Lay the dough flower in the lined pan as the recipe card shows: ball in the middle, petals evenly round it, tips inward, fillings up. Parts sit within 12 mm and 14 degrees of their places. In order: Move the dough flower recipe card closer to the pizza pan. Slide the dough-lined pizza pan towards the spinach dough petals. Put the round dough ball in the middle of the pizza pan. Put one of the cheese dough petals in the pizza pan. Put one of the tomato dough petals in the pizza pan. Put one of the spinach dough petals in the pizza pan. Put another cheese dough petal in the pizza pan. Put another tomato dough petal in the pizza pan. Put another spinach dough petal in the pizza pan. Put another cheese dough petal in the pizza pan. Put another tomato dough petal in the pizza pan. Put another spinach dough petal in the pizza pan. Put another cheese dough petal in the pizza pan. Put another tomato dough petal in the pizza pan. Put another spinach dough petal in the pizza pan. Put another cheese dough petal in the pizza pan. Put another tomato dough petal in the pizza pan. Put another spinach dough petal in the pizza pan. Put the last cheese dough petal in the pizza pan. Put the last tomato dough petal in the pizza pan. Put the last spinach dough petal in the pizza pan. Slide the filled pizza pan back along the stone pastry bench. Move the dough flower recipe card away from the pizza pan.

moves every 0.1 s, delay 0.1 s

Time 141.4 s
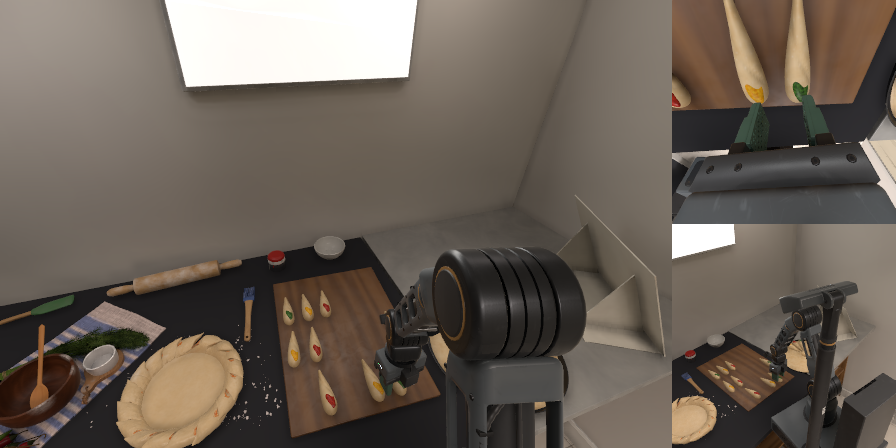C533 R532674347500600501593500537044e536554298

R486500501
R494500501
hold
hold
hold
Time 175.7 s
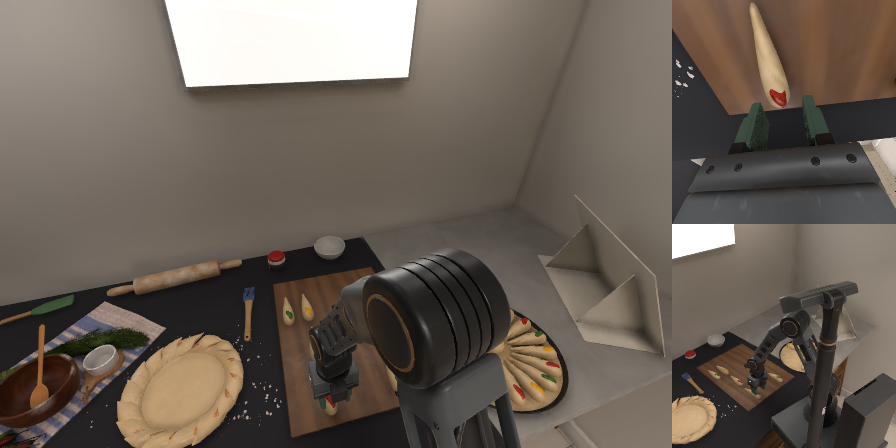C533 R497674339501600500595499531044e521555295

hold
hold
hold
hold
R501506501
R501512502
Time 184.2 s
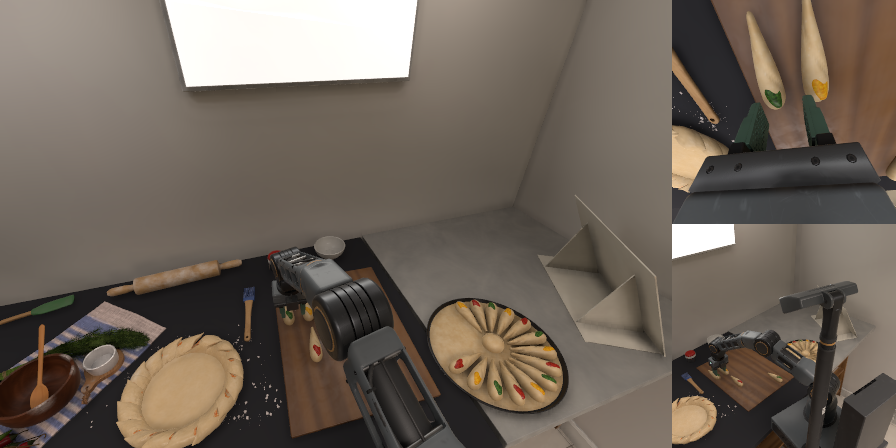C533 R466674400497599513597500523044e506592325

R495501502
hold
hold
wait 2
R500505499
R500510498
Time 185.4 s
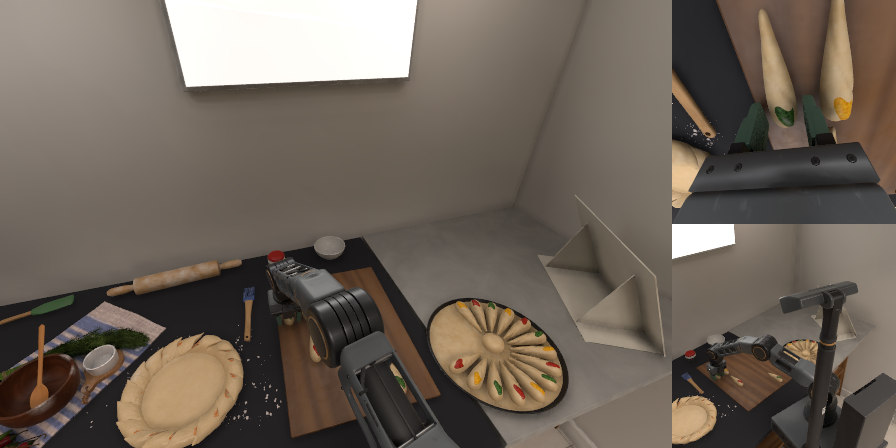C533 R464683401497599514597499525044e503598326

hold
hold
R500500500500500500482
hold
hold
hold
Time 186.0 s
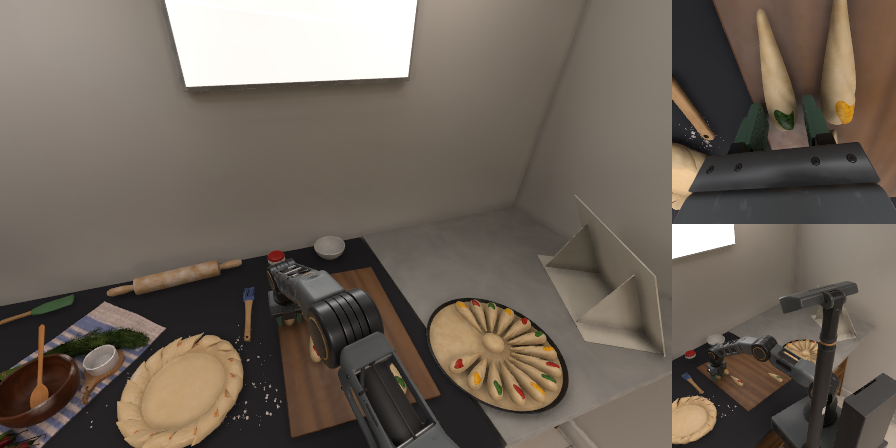C533 R464684401497599513597500525040e503599327

hold
hold
hold
hold
hold
R500492500
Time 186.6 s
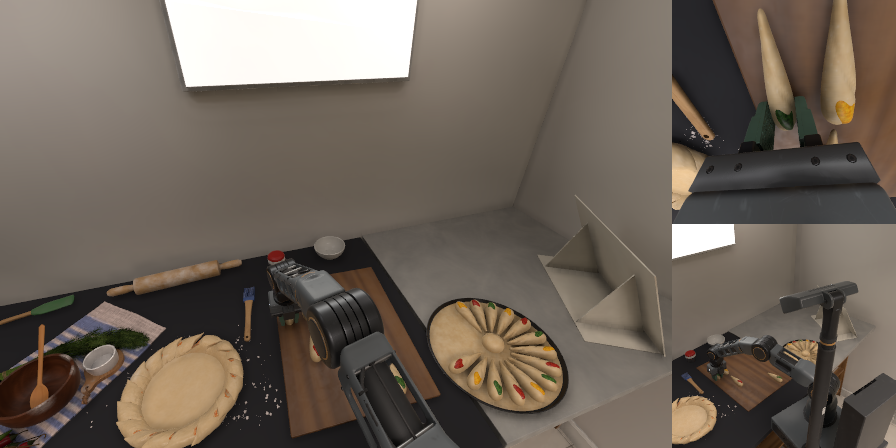C533 R464684401497599513597500525028e503599327

R502483499
R510472497500504500500
R521468495500509500500
R540476491500518500500
R557491487500525500500
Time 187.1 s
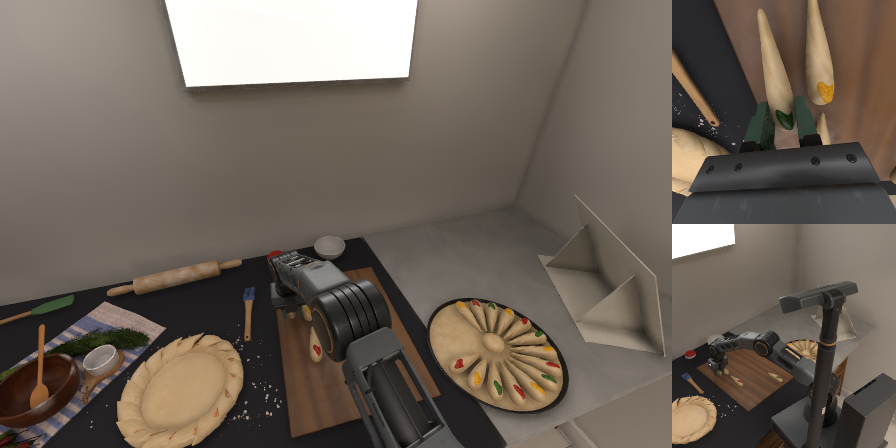C533 R468674400497599514598500520028e506590324

R565501484500528500500
R565502484500529500500
R564502484500529499500
R565501484499529499500
R566502484499529500500
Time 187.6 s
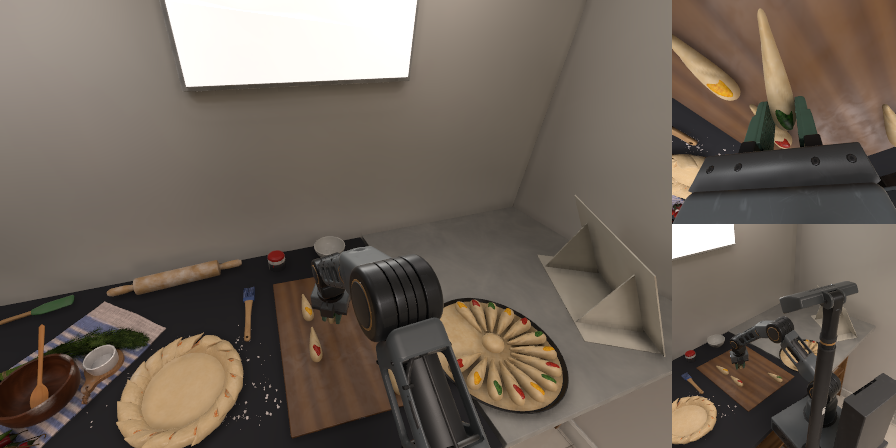C533 R500672392504599514596500471028e520574319

R565502485500529500500
R564502485500529499500
R564502484500529499500
R564502484500529500500
R564502485500528500500
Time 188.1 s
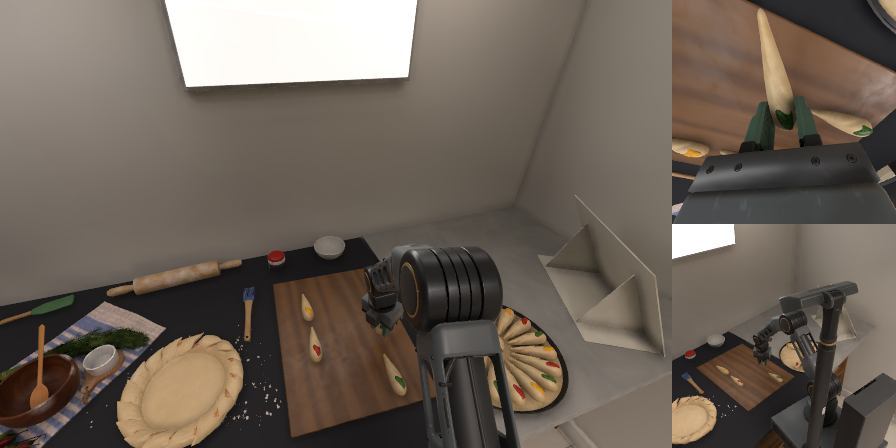C533 R534673384510599510568501426028e535567316

R563501485499528499500
R560501486499527499500
R551501488500523499500
R540502490500518499500
R526501493500512500500
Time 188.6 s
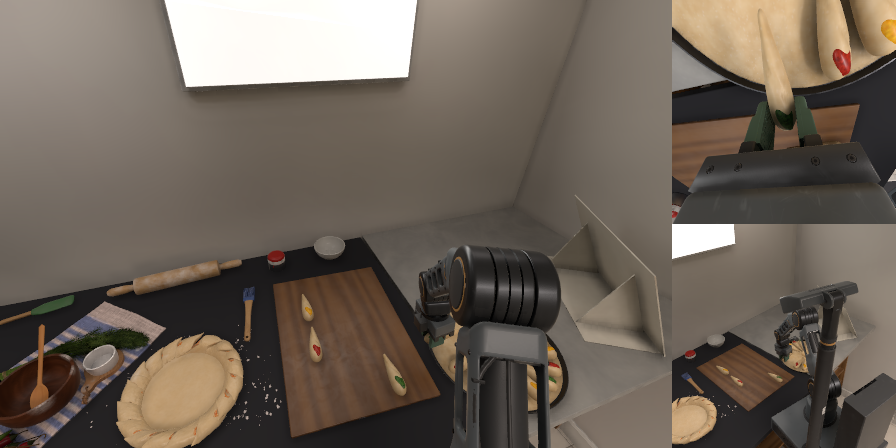C533 R566674377513599504526500403028e548566314

R515500497500507500500
R506500499
hold
hold
hold
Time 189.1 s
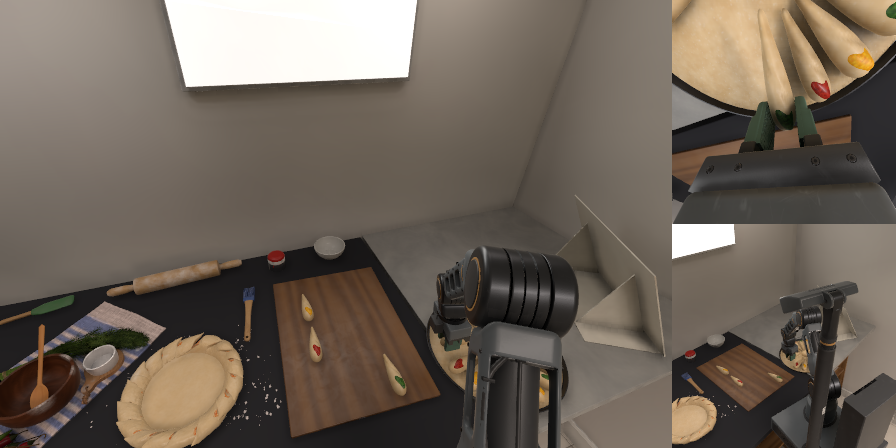C533 R574674375513599502513500401028e552567313

hold
R500505501
R500511501499500499500
R500517501
R499520501
R500517500
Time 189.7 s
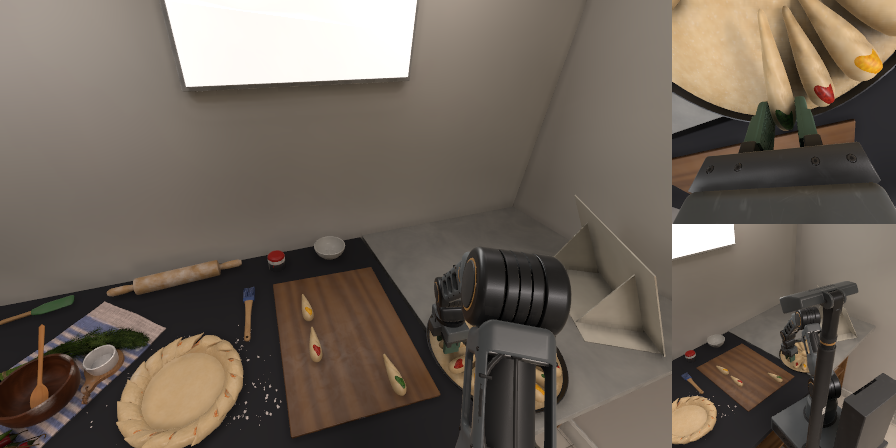C533 R574678375514599501514499401028e552569316

R500511500500500500506
R500505500
hold
hold
hold
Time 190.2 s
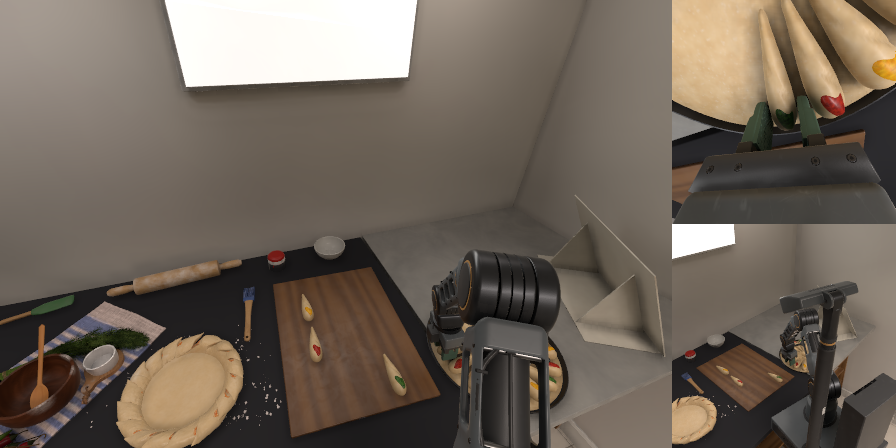C533 R573684375514599501513499401034e553572318

hold
R500492500
R499483500500499500500
R491472502501495500500
R480467506500490500510
R461476513500480500500
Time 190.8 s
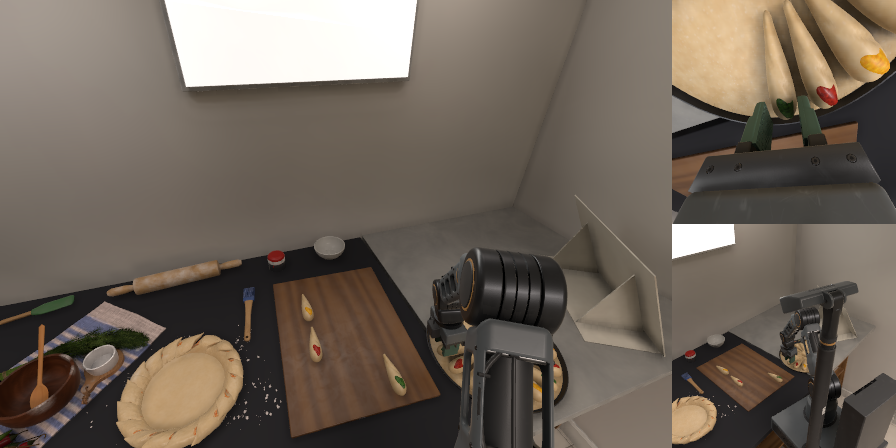C533 R572677375514599502516500401034e551568315

R446492518500471500500
R437501521500467501500
R436502521500466501500
R436502520500466501500
R436502520500467500500
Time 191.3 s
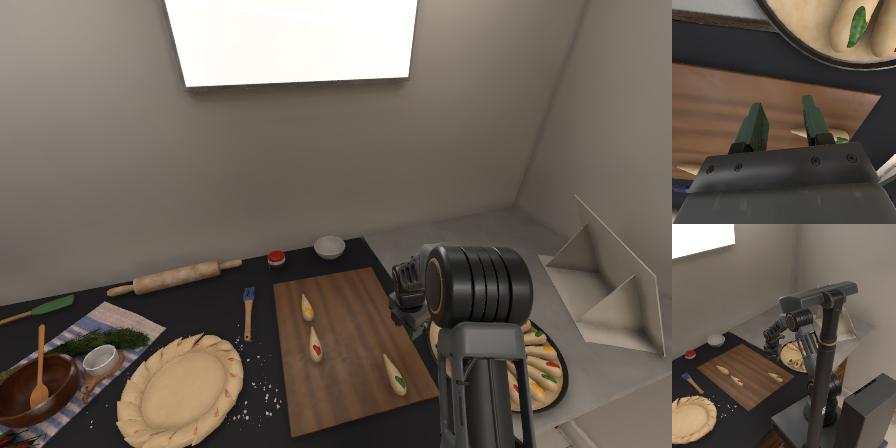C533 R545672384511599509561500421044e539567315

R436502520500467500500
R436502520500466501500
R435502521500466501500
R436502520500467501500
R437502520500467501500
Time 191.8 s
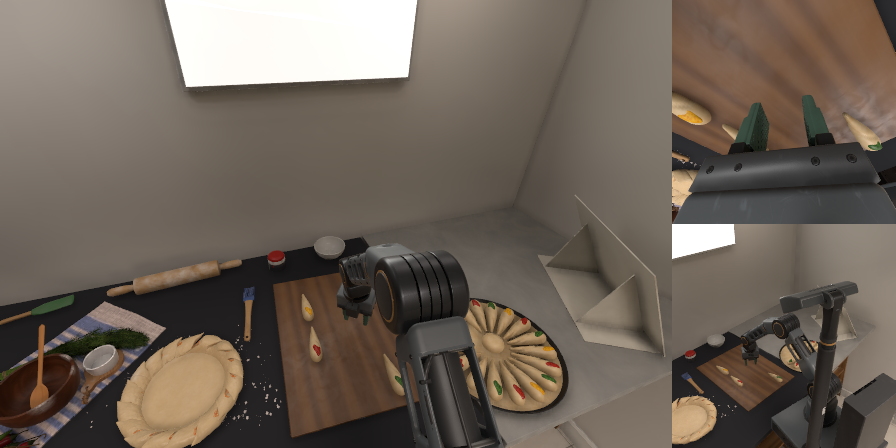C533 R511672394505599513596499470044e525574320

R440502519501468501500
R449502516501473501500
R459502512500479501500
R474501509500486501500
R485501505500492501500
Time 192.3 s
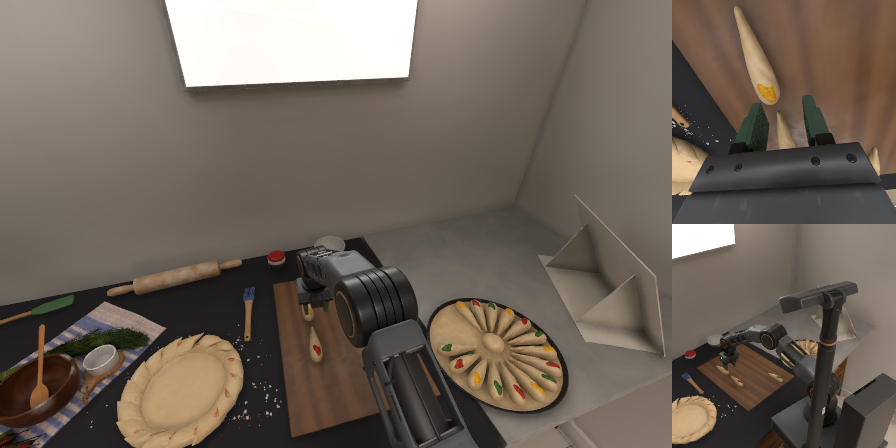C533 R482673403497599514598500521044e513587325

R494500502
hold
hold
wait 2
R501505501
R501512502
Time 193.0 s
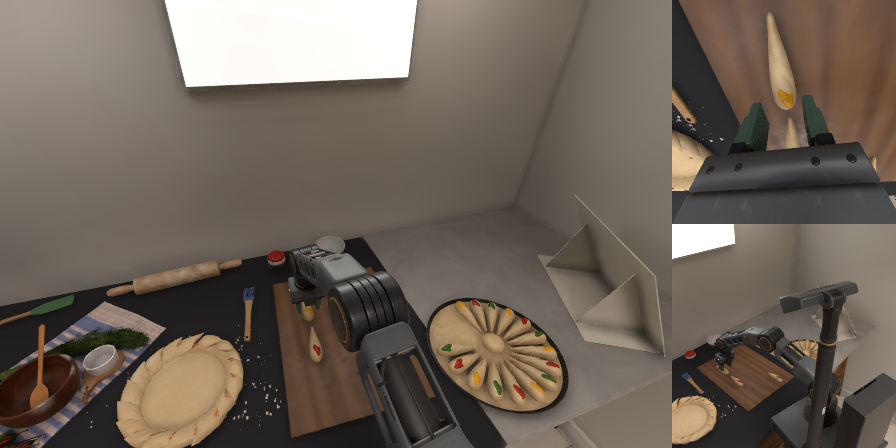C533 R478673404496599514596500528044e511589326

R500519502500501499500
R500522501
R500519500
R500513500
hold
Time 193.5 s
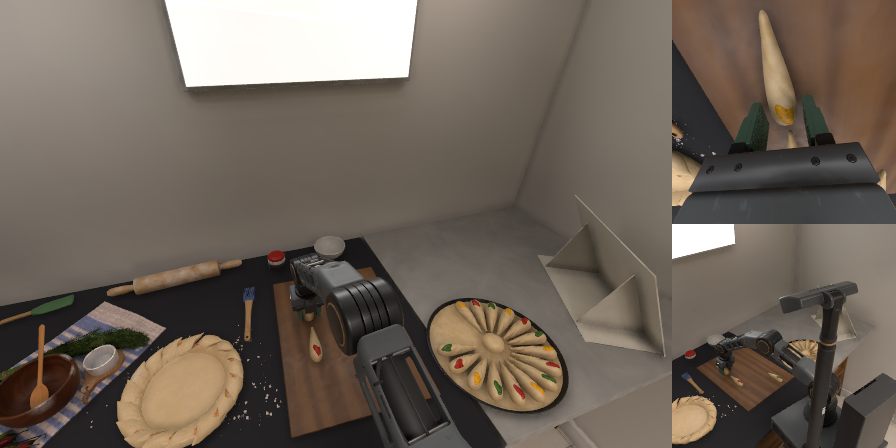C533 R478681405497599514596499527044e510595328

R500502500
hold
R500500500500500500482
hold
hold
hold
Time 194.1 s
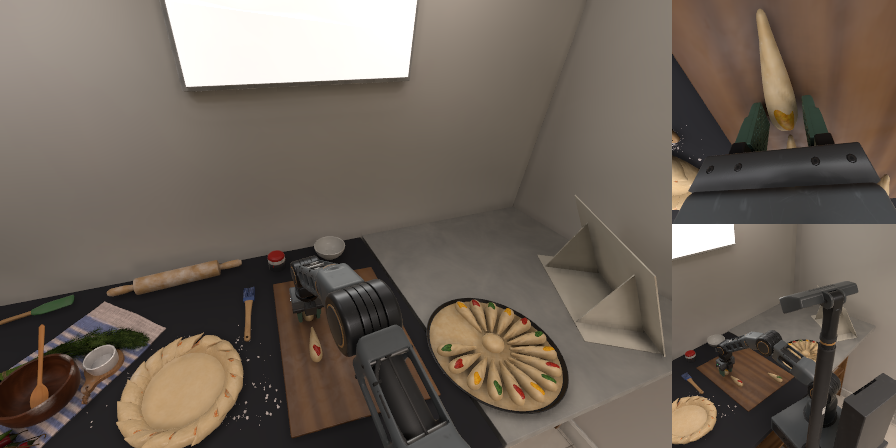C533 R478684405497599514596499527038e510596329

hold
hold
hold
hold
R500492500
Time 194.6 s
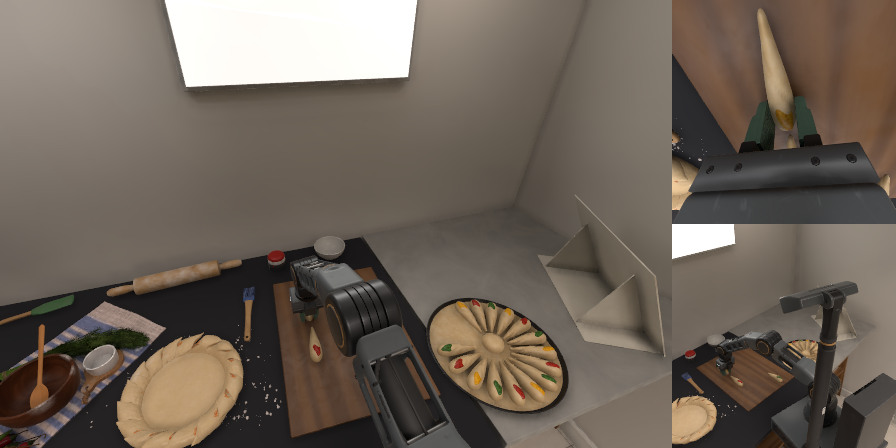C533 R478684405497599514596499527028e510596328

R502483500500501500500
R510472498500505500500
R521467496500512500500
R540476493500524500500
R557492490500535500500
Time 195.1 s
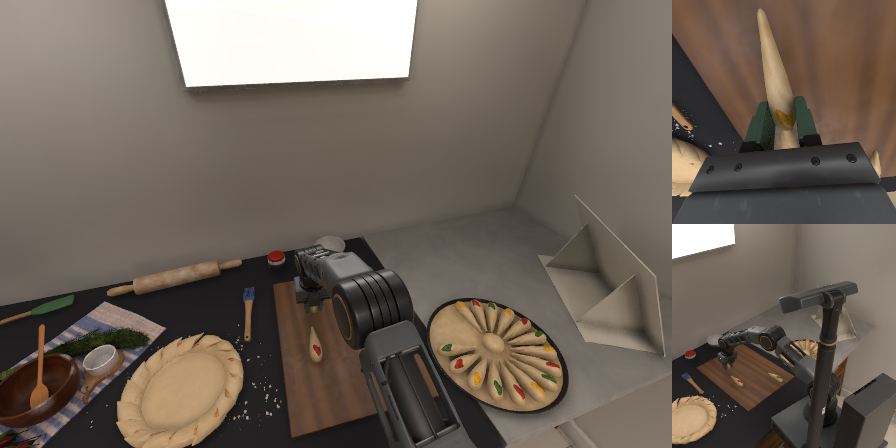C533 R484672404498599514599500515027e513588326

R564501488499540500500
R565502488499541500500
R565502488500540499500
R566502488500540499500
R565502488500540499500
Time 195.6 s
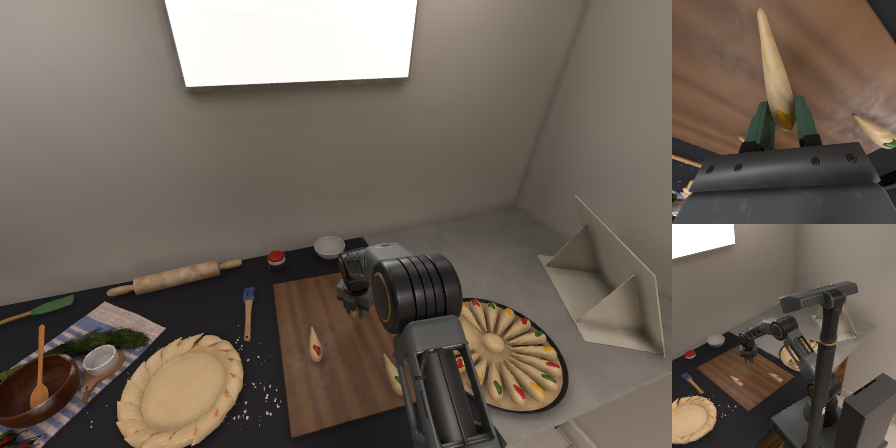C533 R518672398507599512585500447028e526576322

R565502487499540500500
R564502487500540500500
R564502487500541499500
R562502488499539499500
R560502489499537499500
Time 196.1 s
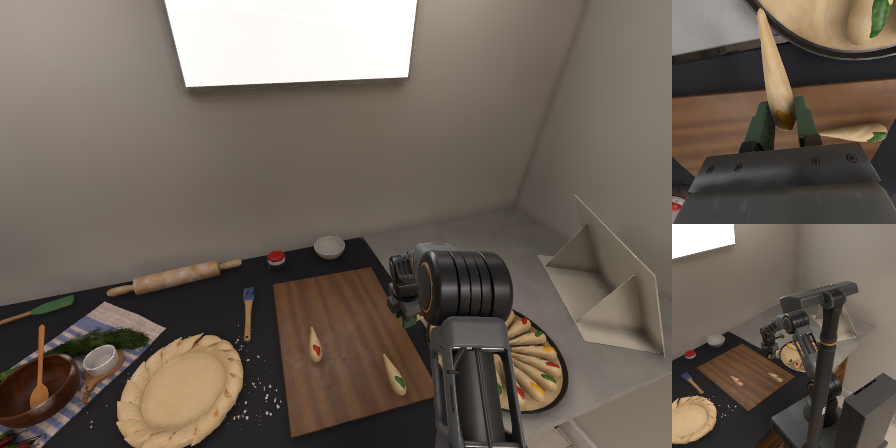C533 R552673391513599504527500404028e541573321

R551502490500532499500
R539501492500525499500
R525500495500516500500
R514500498500509500500
R506500499
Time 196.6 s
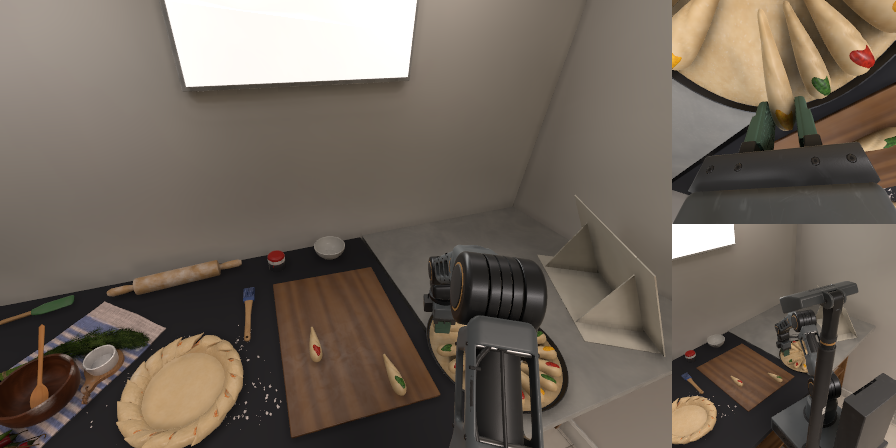C533 R573674387513599497481500402028e552575321

R502500500500501499500
R500500500
hold
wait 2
R500505500
R499511499
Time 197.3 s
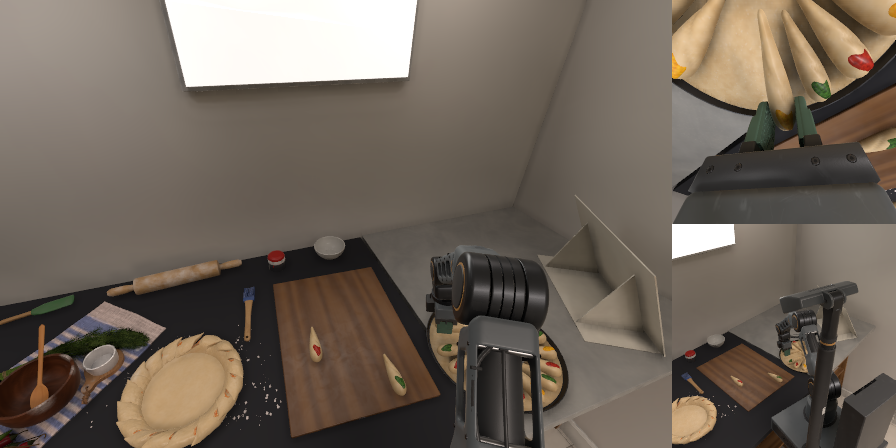C533 R574674387514599497479500402027e553575321

R499518499
R499521500
R500517500
R500512500500500500507
hold
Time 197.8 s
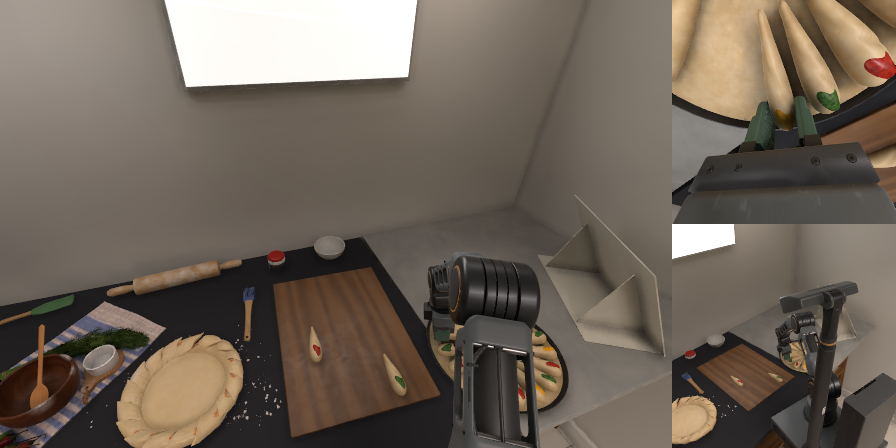C533 R574682387514599497479500402027e553579324

hold
hold
hold
hold
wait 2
R500493500
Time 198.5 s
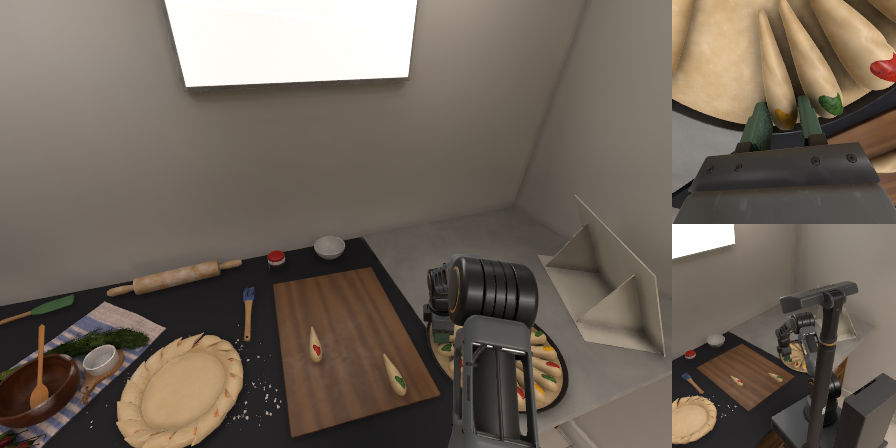C533 R574684387514599497479500402034e553580325

R499484500500499500500
R492473498500495501500
R483468497500489501510
R465477495501478502500
R449491492500467503500
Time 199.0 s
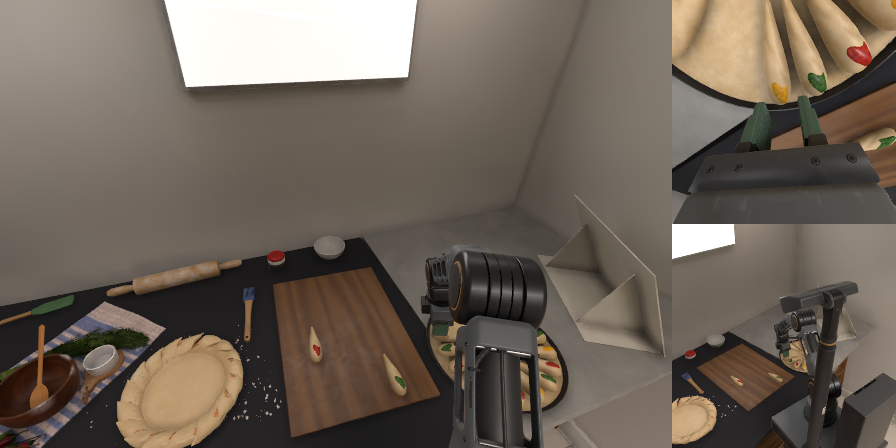C533 R569672386513599499490500400034e551574320

R441500490499462503500
R440502491499461503500
R440502491499461503500
R440502490499461503500
R440502490499461503500
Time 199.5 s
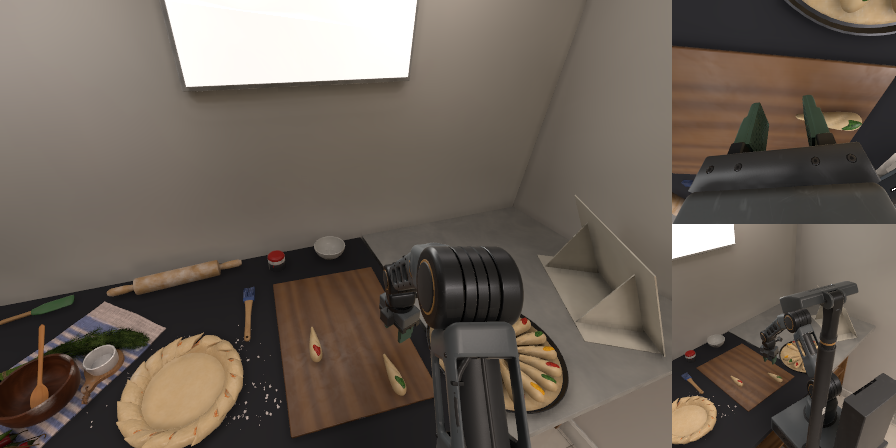C533 R538672381507600505556500417045e538567315

R440503490498461502500
R440502490497461502500
R441502490497461502500
R442502490497462502500
R444503490498464501500
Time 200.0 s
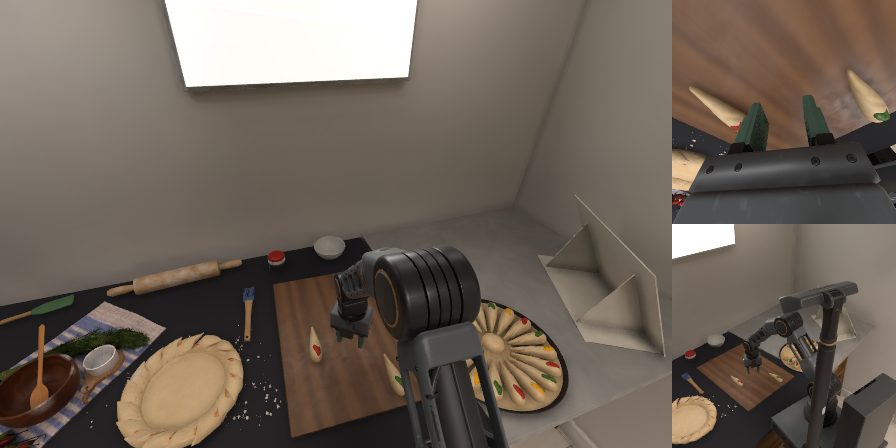C533 R506673375501600503597500474045e525566313

R453502492498470501500
R464501494498476501500
R477501496498484501500
R487501498499491500500
R494500500
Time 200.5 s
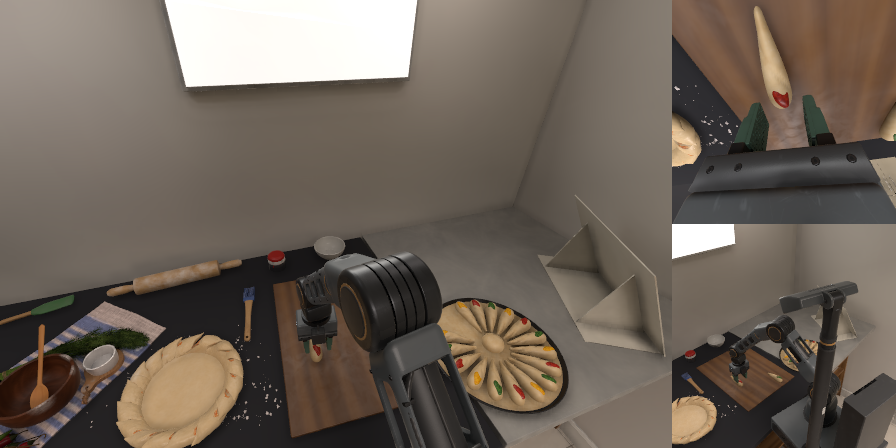C533 R487674372500600500598500518044e515569313

hold
hold
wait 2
R501505499
R501512499
R501519500
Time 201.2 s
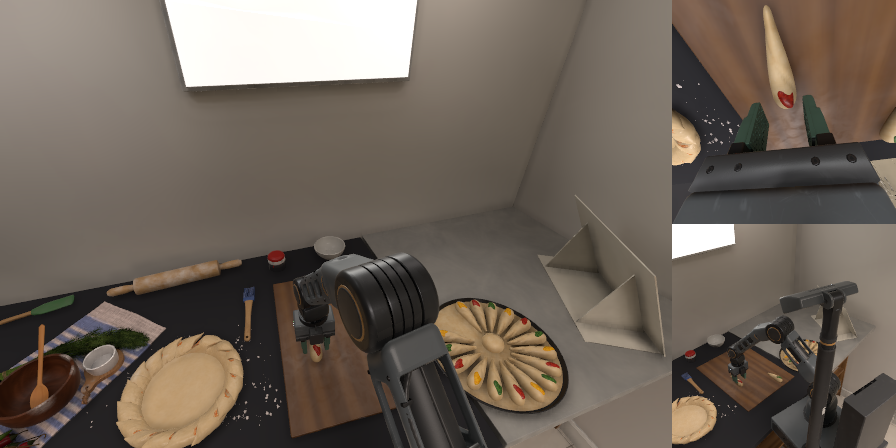C533 R486675372500600500598500519044e514570313

R501522500
R501518500
R500511500
R500505500
hold
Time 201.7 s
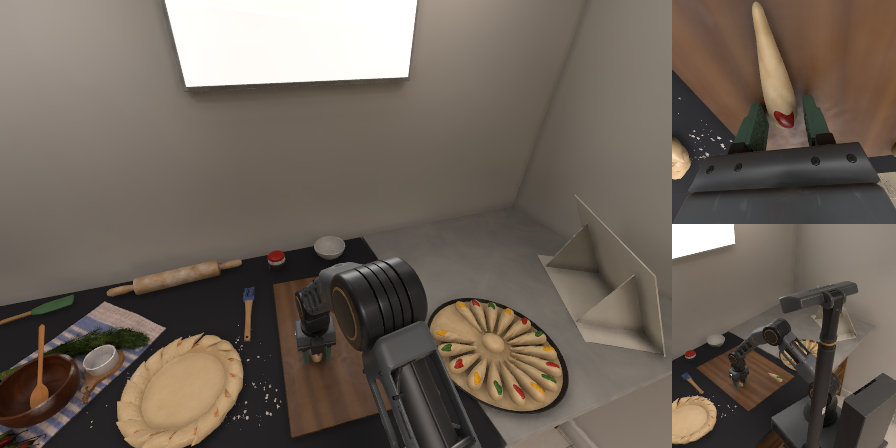C533 R486684371500600500598500519044e513575317

hold
R500500500500500501481
hold
hold
hold
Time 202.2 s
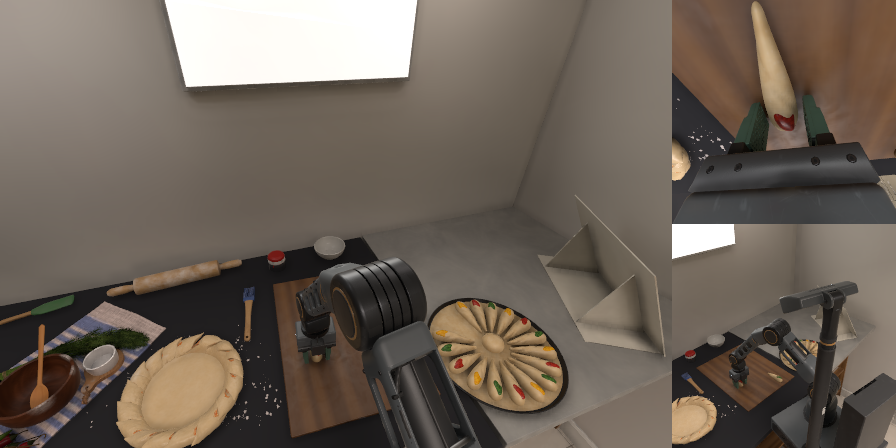C533 R486684371499600500598501519041e513575317

hold
hold
hold
hold
R500492500
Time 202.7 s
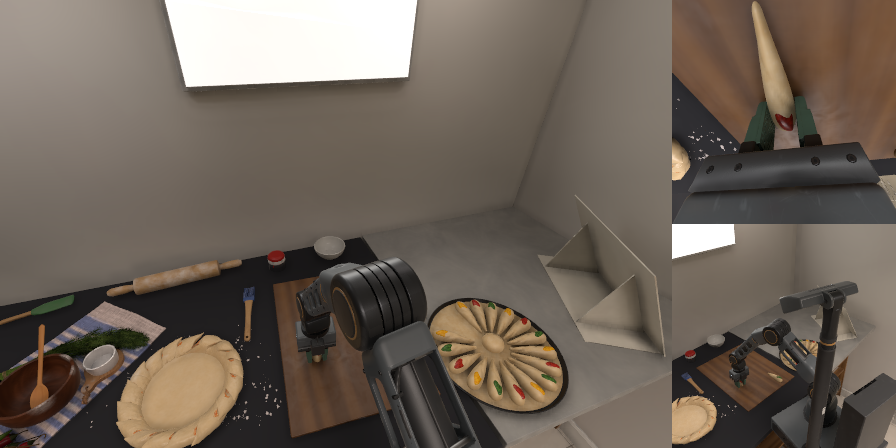C533 R486684371499600500598501519028e513575317

R501482500500501500500
R507470502500505500500
R516466504500512499500
R532476509500524499500
R547491513500534500500
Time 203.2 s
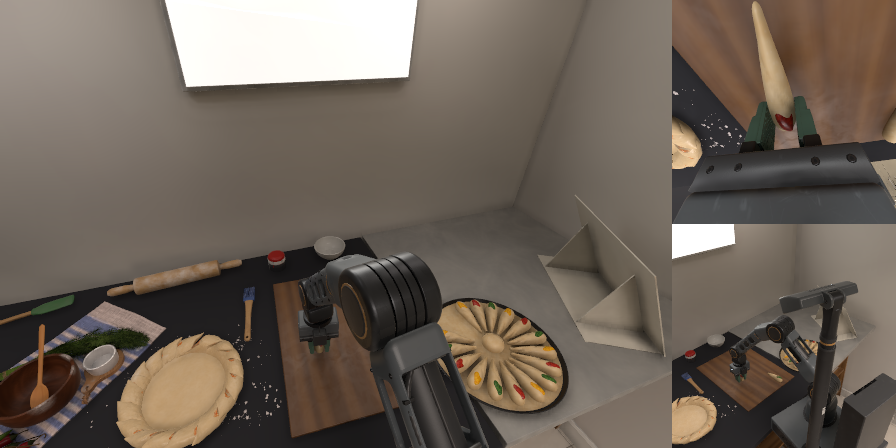C533 R489674372500600500599500511027e516569313

R554501516500539500500
R555502516500540500500
R554502515500540499500
R554501515500540499500
R554502515500539499500
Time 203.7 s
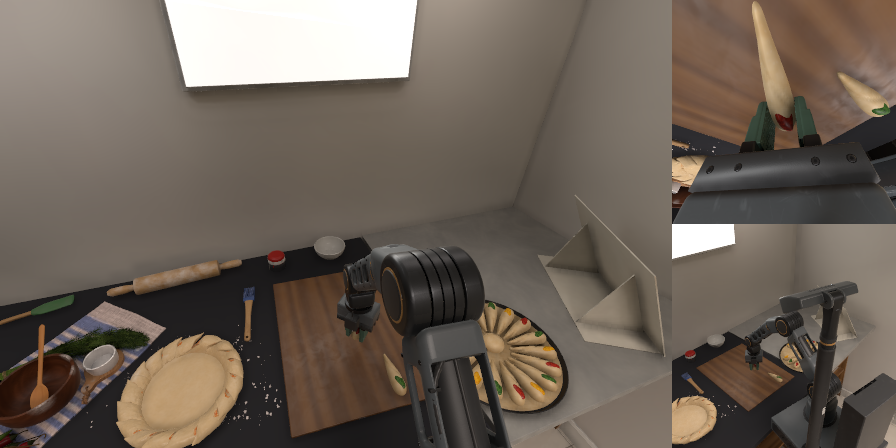C533 R516672380500600500584501446027e529568316

R554502515500539499500
R554502516500539499500
R555502516500540499500
R555502515500540500500
R554502515501540500500
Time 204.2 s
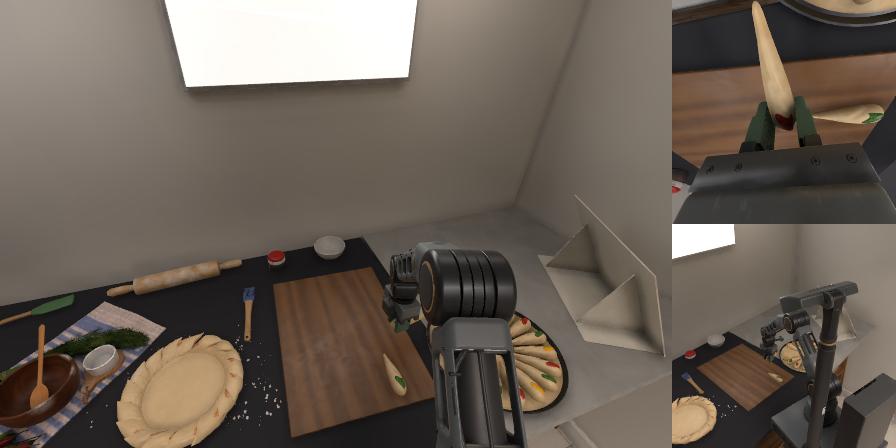C533 R545673388500600500527500404027e542572320

R553501515500539499500
R551502515500537499500
R543502512500531499500
R533501509500524499500
R521500506500516499500
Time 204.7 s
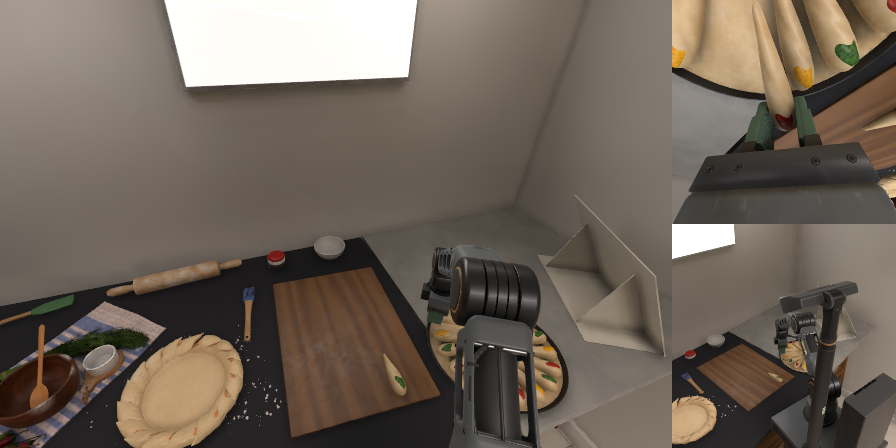C533 R572674396500600500461500408027e555581325

R512500504501509500500
R505500502501504500500
hold
hold
hold
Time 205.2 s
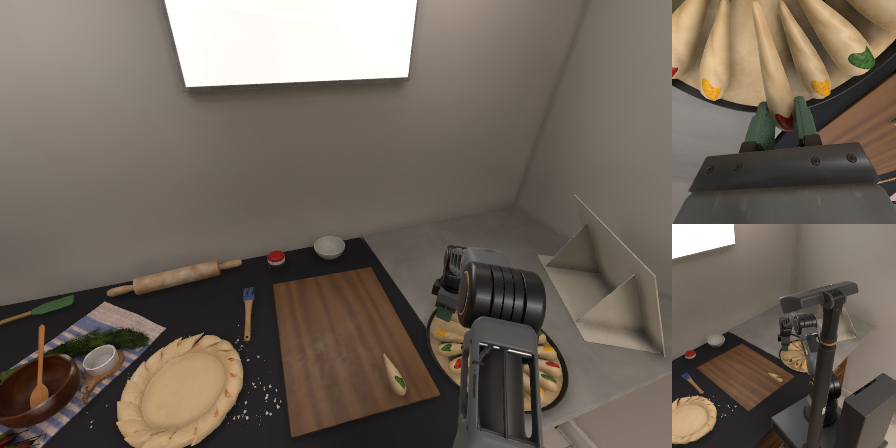C533 R578674398500600500446500416027e558583326

hold
R500505500
R500512500
R500519501499499500500
R500522501
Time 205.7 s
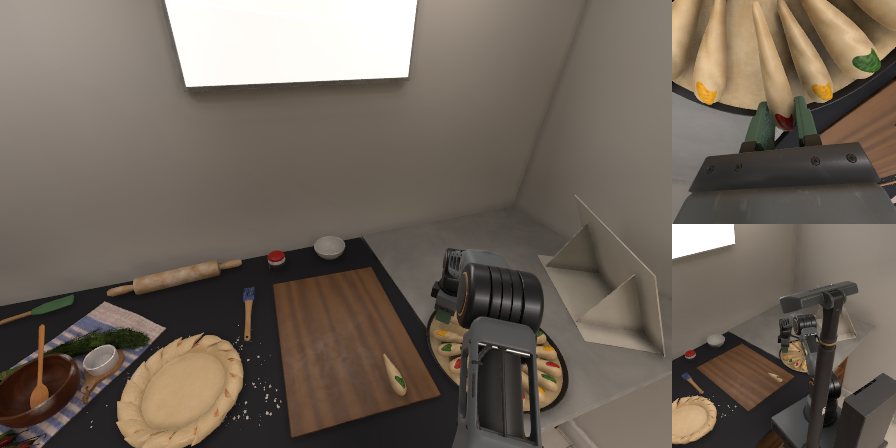C533 R578677398500600500446500416027e558585326

R500519500
R500512500501500500507
R501505500
hold
R500500500
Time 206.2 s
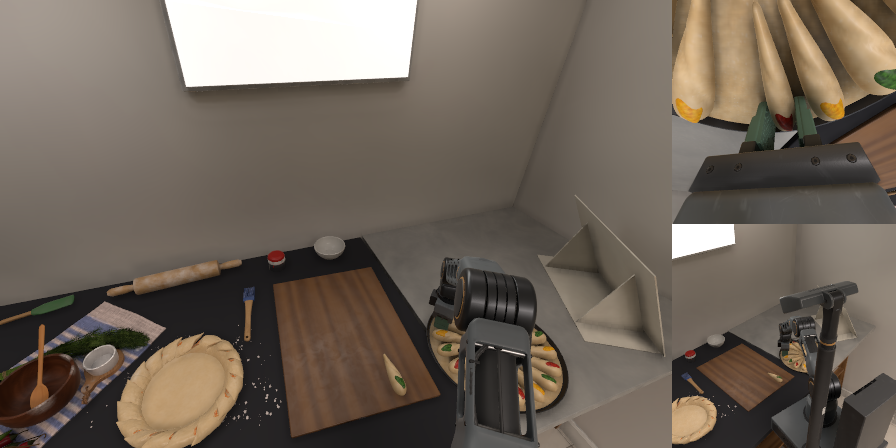C533 R578684398500600500447500415027e559589329

hold
hold
hold
hold
R500493500
R500484500
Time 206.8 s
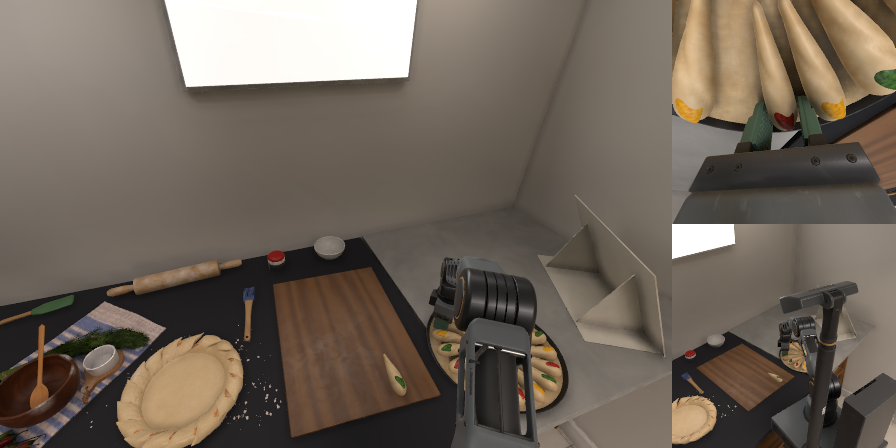C533 R578684398500600500447500415034e559589329

R498472498500497500500
R495466494500492500510
R488475486499481500500
R482489479499470501500
R478498475500463501500
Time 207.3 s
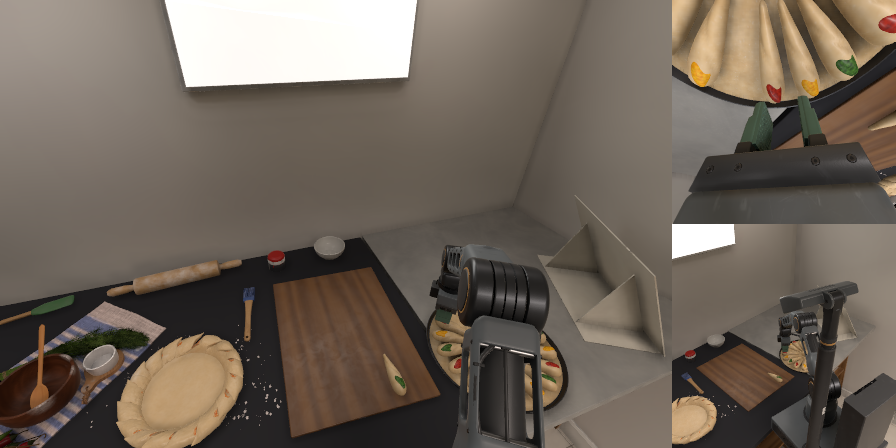C533 R575672394501600500464500407034e556580324

R477500474500463501500
R477501473500463500500
R478502474500463500500
R478502474500462501500
R478502474500463501500
